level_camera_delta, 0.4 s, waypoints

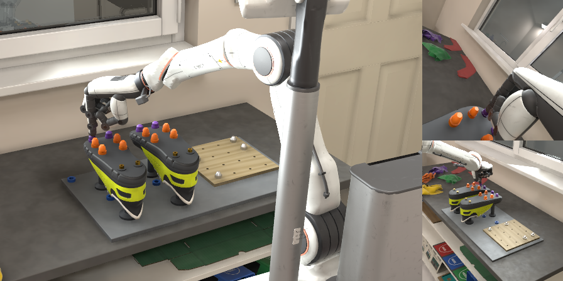R -281 797 1685, -32 94 11, -89 -33 30, 0, tips 30 62 114, 25 67 176, 9 62 106, -14 57 94, -31 55 85. Base. Camera 981, 2 44 90, 100 -4 0

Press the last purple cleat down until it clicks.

R505480485499500496500t501500500i499504501m500500500r500500500l500500500 B500500500
